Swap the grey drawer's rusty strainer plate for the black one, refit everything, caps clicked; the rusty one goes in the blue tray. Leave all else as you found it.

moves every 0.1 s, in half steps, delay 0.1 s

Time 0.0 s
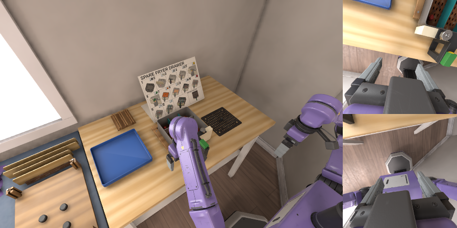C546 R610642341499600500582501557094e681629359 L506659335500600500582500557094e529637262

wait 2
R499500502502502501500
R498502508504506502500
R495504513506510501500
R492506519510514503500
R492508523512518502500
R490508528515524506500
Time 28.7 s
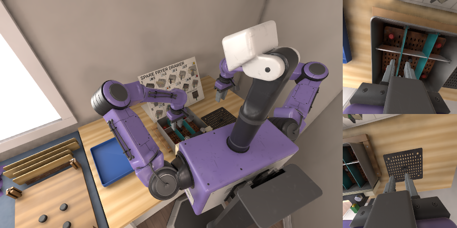C546 R566657432500600500583500555028e645598404 L503678397500600500584500555028e451580345

L498538499
R500500500
L500508500
hold
hold
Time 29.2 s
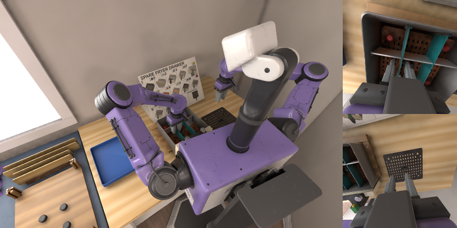C546 R566657432500600500583500555028e645598404 L503685397499600500584501555028e452583349

hold
L500500500500500500472
hold
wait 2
L500492500
L500480500
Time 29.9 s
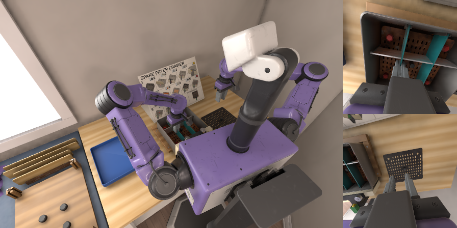C546 R566657432500600500583500555028e645598404 L503685397499600500584501555002e452583349

L500456500
L500432500e492478469
L500408500e490472459
L498388499e492466451
L496378500e496464448
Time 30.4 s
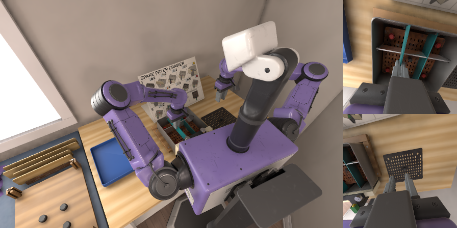C546 R566657432500600500583500555028e645598404 L503672397500600500584500555002e451578342

L489374499e495466445
L466392505501500498500
L429422510502500496500
L397458520504500493500
L378486526505500491500e434540458
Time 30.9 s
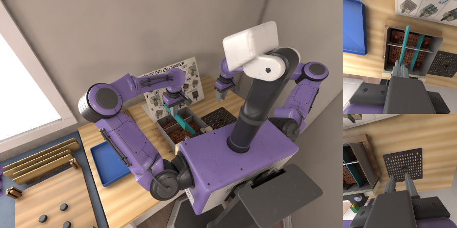C546 R566657432500600500583500555028e645598404 L495649398501600501584498555002e445575330

L375506531506500492500e435550468
L378518538506500492500e441554478
L383526542506500492500
L385532546507500490500
L386538549507500490500
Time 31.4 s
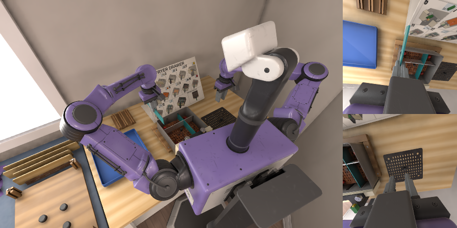C546 R566657432500600500583500555028e645598404 L468651406509599505583490554002e433586325

L389544552507500490500
L392548556507500490500e477554522
L397552559507500490500e482554529
L402556562509500491500e487556538
L408562563509500491500e494556546
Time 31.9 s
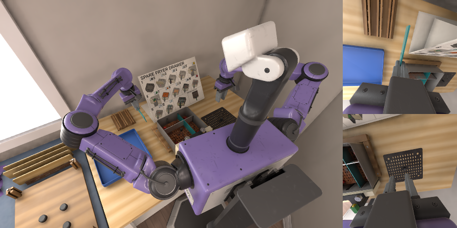C546 R566657432500600500583500555028e645598404 L444661418517598510582480553002e428598330

L416570562508500493500
L425578560506500492500
L442576551
L466566534504500497500
L485546519
